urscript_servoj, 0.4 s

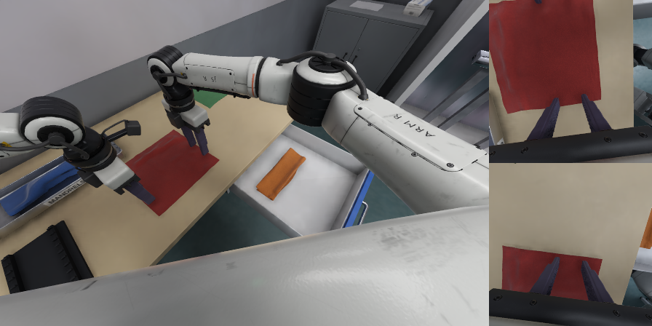R joints 87 -10 -93 49 -91 87 -73, 519 79 882, -1 -1 -100, -74 -67 1, 50. L joints 92 59 -100 123 -94 82 16, 376 238 881, 0 0 -100, -74 -67 0, 50. Torso joints 354. Base. Head -10 56. Camera 140 -12 1311, 55 -10 -83, -17 -98 0
servoj([1.5170, -0.1778, -1.6209, 0.8597, -1.5833, 1.5143, -1.2697]) # right
rq_move(156) # right
servoj([1.6076, 1.0256, -1.7490, 2.1392, -1.6329, 1.4371, 0.2816]) # left
rq_move(155) # left
set_torso([0.354])
set_base([0.000, 0.000, 0.0000])
set_head([-0.1757, 0.9764])

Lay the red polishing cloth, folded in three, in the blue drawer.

servoj([1.5121, -0.1759, -1.6233, 0.8609, -1.5861, 1.5086, -1.2702]) # right
servoj([1.6036, 1.0259, -1.7508, 2.1383, -1.6380, 1.4343, 0.2825]) # left
set_base([0.000, 0.000, -0.0001])
set_head([-0.1759, 0.9739])
